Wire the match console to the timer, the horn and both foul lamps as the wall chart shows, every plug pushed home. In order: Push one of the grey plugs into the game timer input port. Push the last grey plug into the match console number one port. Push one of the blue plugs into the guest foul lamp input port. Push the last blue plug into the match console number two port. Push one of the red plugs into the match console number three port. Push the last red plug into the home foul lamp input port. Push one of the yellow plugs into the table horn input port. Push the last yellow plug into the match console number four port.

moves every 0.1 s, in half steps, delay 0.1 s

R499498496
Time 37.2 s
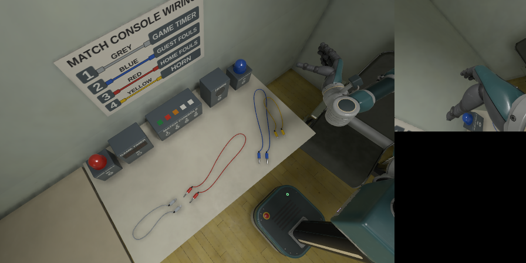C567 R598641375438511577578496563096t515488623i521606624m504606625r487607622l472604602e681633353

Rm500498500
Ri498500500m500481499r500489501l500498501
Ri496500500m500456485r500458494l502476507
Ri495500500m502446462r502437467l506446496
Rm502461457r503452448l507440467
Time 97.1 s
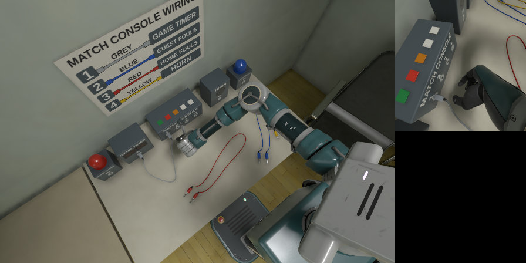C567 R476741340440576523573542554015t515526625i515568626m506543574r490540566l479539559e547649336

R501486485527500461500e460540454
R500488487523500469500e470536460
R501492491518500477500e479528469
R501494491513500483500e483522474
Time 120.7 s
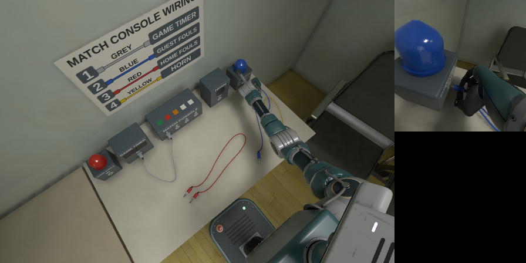C567 R568753423478591535583499555002t516534605i518558607m507545563r490543557l478542552e584694314

R483498518t505515493i502485491r500500499
R483496518t505515493
hold
R489498510
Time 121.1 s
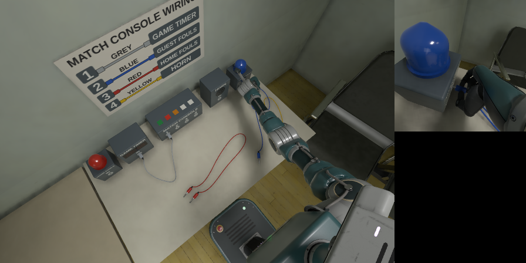C567 R566753425477591535583499556001t514535605i518558607m507545563r490543556l478541551e581690317

hold
hold
hold
R494496500
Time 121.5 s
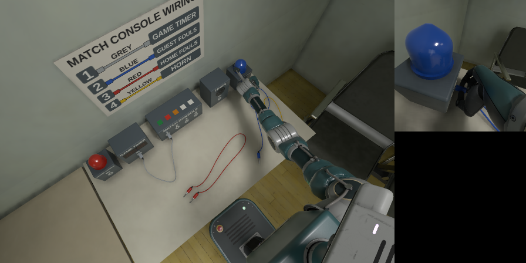C567 R565753426477591535583499556001t514535605i518558607m507545563r490543556l478541551e581689318

R496496495
R496496495
R494494496
hold
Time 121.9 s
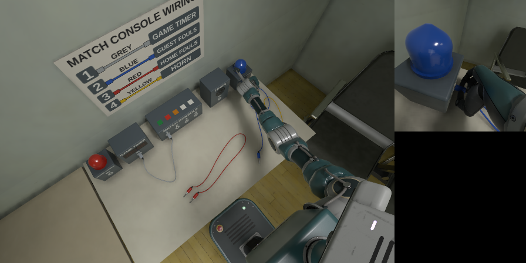C567 R565753426477591535583499556001t515535605i518558607m507545563r490543556l478541551e582691317

R492492496
R491494499
R490494501
R488494502
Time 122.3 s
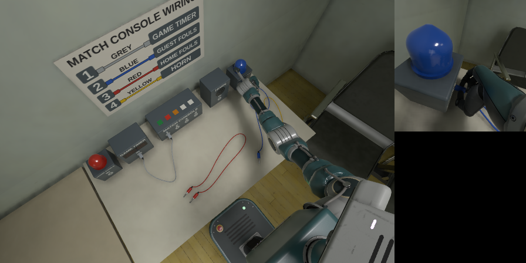C567 R565752426477591535583499556001t515535605i518558608m507545563r490543556l478541551e582691317

R487494504
hold
hold
hold
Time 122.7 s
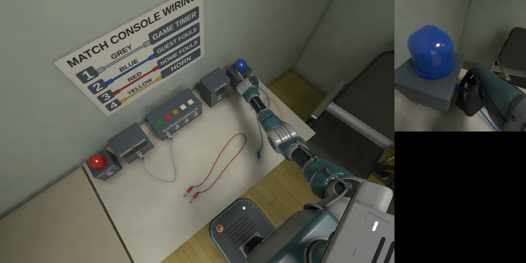C567 R565752426478591535583499556001t515535605i518558608m507545563r490543556l478541551e581690317

R491494503
Rt503511495i503487493
R494494500t501504498i501495498
R500494494t500499500i500501500
R502496493t501498500
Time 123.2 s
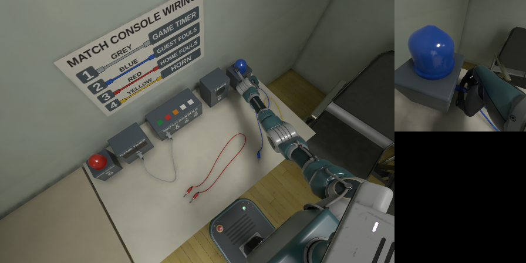C567 R565752426477591535583499556002t514535605i518559608m507545563r490543556l478541551e581690317

R502494493t501498500i500501499
R501488491t500497500i500501499
R503480489t500497500i500501499
R507468483t501495501i499505500m500499504r500499502l500499501
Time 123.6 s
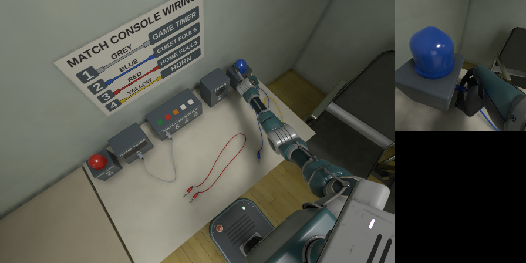C567 R565752426477591535583500556006t515532605i518562608m507545563r490543556l478541551e582692316

R511460477500496500500t502496501i499505500m500499507r500498506l501498505
R516456461503484503500i500503500m500499507r500499504l501499504e558544458
R519460443504468507500m500500506e585554440
R518472427507452508500t501500500m500500504r500498504l500500502e604552427
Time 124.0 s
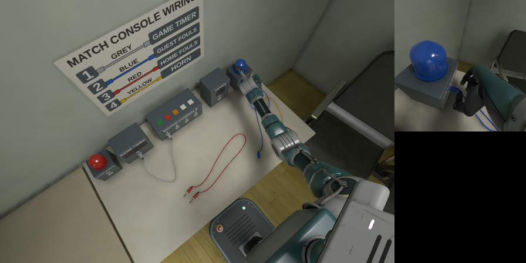C567 R567744421475590534580500560013t516527606i517567608m507543570r490541560l478540555e588698310

R516482423508444510500e613536429
R514492422508440512500
R513492424506438513500m500500501r500500502l501500502
R511492425506438511500
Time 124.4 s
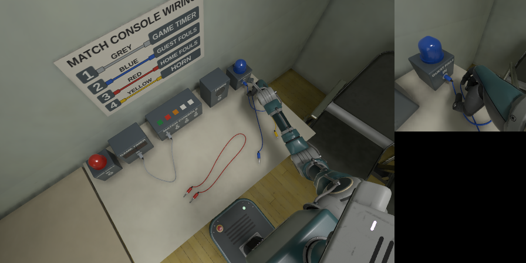C567 R570740406459587527555500584012t517527606i518567608m507543574r490539564l478540557e611706296

R513492424505438509500r500501501
R513494424503438508500r500501501l500500501
R513496424500436506500
R511496425497438505500
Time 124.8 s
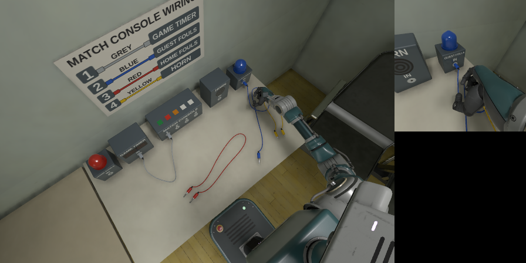C567 R572739389445584506510499600012t517527606i518567608m507543574r490540566l478540559e640697289

R511498425499438504500l500499501
R509498425499438504500e551446506
R509500425499438503500e527472499
R507500426500438500500l501500500
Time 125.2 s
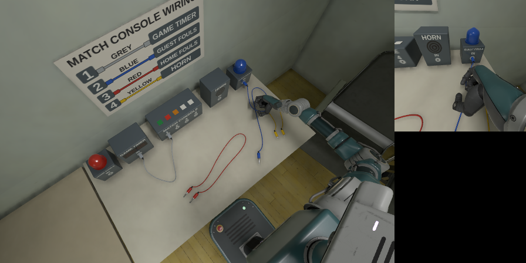C567 R573739375446583485472499596012t517527606i518567608m507543574r490540566l478539560e650686290

R509504425500438500500
R506506424500438500500
R506510424500438500500
R506516424500436500500
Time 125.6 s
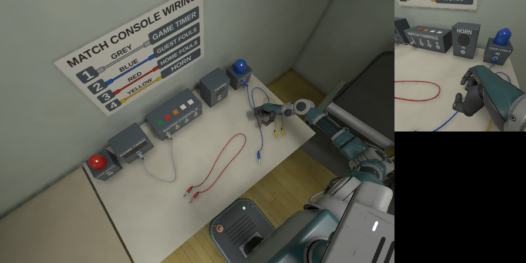C567 R575740359457583464435499576012t517527606i518567608m507543574r490540566l479539560e652685289

R506522424498438501500
R504524425498440501500
R504524429499444498500
R503520440499452498500
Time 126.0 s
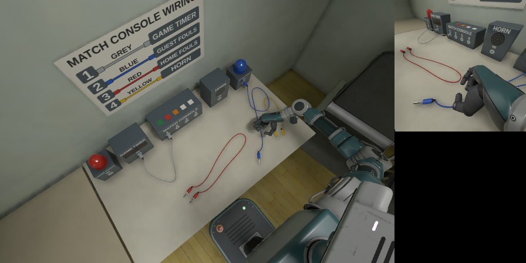C567 R577744344476583450409499542012t517527606i518567608m507543574r490540566l479539560e650686291

R504518448500460500500
R502514461498470501500
R501510470500478500500
R501504483
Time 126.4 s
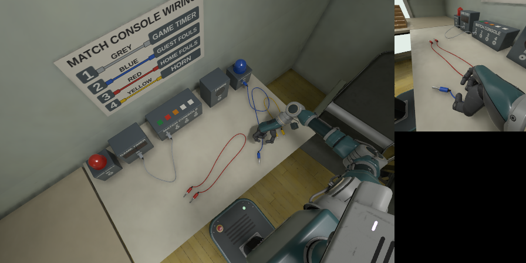C567 R578748333492583445401500514012t517527606i518567608m507543574r490540566l479539560e648687293

R501500491500496500500
hold
hold
hold
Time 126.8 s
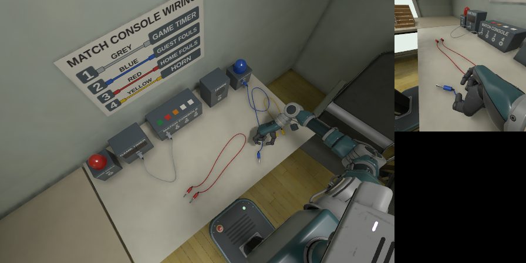C567 R579748331495583444400500509012t517527606i518567608m507543574r490540566l479539560e648687293

R494508487506500498500
R488518477510498499500
R485528461516496499500
R482534458519496500500
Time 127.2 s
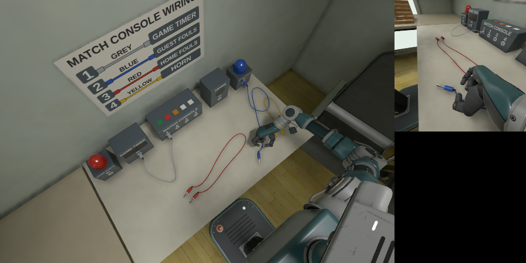C567 R577751329496585448400500508012t517527606i518567608m507543574r490540566l479539560e648687292

R484538459516496499500
R487538468512498498500
R493534479508500499500
R496526489504500501500
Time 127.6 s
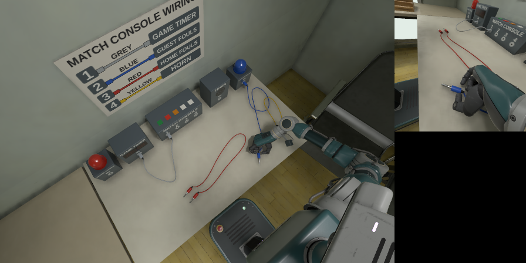C567 R574759322498590457400500506012t517527606i518567608m507543574r490540566l479539560e650689286

R500516494
hold
Rt500500501
hold
Ri499500501
Rt500499501
hold
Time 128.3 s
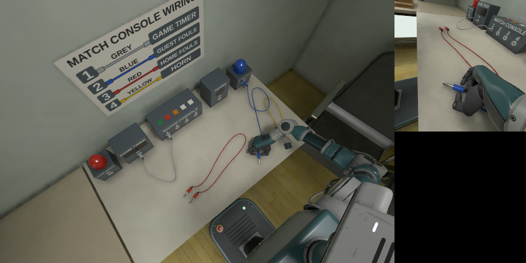C567 R574761321497591458400500506012t517528606i517566608m507543574r490540566l479539560e649691285

R501504496t500505500i501495500
hold
Ri501495500
R499504498i500495500
hold
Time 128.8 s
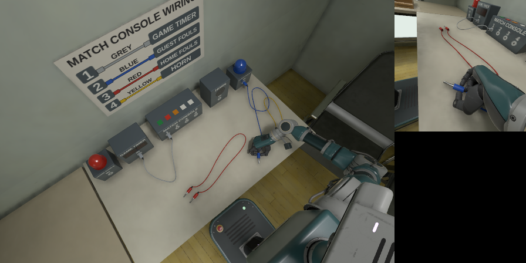C567 R574762321497591458400500506005t518532606i518561607m507543574r490540566l479539560e649691285

Rt499497500i499500500
R501504497t499500499i500499499m500500499r500500499
Rt500503499i501497499m500500497r500500497l500500498
Rt500505499i501496499m500500497l501500497
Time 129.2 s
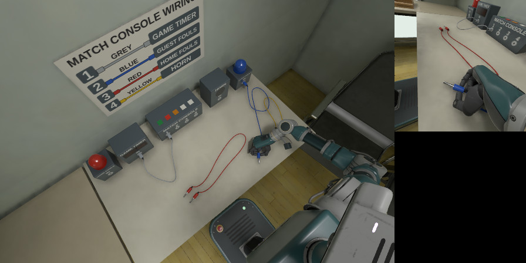C567 R574762321497591458400500506005t518531605i518559607m507543574r490540566l479539559e649691285

R501500497t500506498i501495498m500500497r500500497
R499484498i501494498m500500497r500500497l501500497
R494462502498504501500t500507497i501492497m500500497r500500497
R480442515496518501500t500504498i500494498m500500497r500500497l500500498
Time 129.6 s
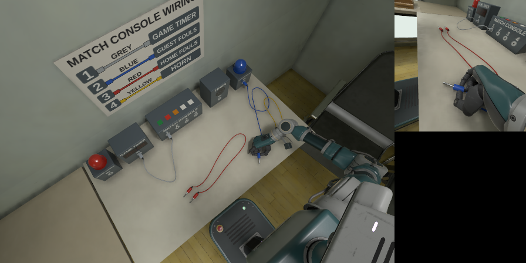C567 R574760321497591458400500506002t518534605i519558607m507543569r490540562l479539556e649691285

R465434528492534503500t500502500i500497499m500500497r500500497l500500498
R451432542491548503500m500500497l500501498
R442436547489556504500t500502499i501496498m500501498r500501498
R437438551489560506500m500501498l500501499
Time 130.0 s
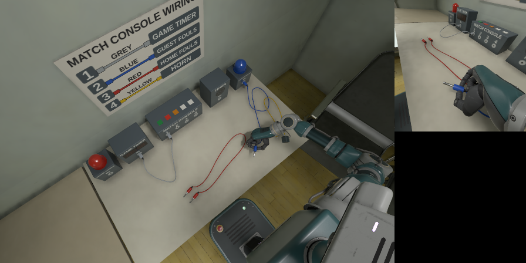C567 R566747328485588455405499531003t518533606i518559608m507543565r490540559l479540553e651688285

R434438549491562505500t500503498r499501499l500501499
R436436549493562504500r499502499
R435438547497562503500
R434438547498562501500t500502499l500501499
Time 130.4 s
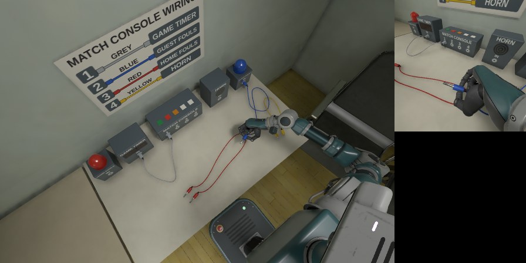C567 R551733340462585463430500571003t518533606i519559608m507544564r490542557l478541552e649690287

R431436546500562500500t500503499l500501500e448546501
R431436546502562499500i501495497r500501499e424562500
R433436546501562497500t501505498i501494497m500501499e403566505
R431436546502562493500t501506497i501493497l500500499
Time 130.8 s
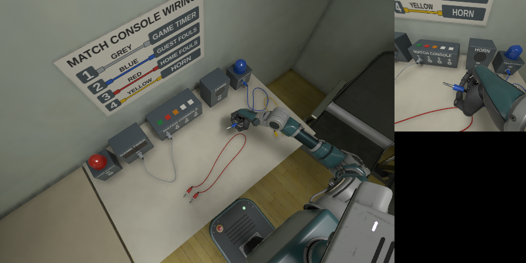C567 R539722349451585479460500592003t518533606i519559607m507544564r490543557l478542552e640697287

R431436546501562489500i501493497
R434440543500560487500t501508496i501492496
R439444539500556487500
R446452535500548487500i502491496
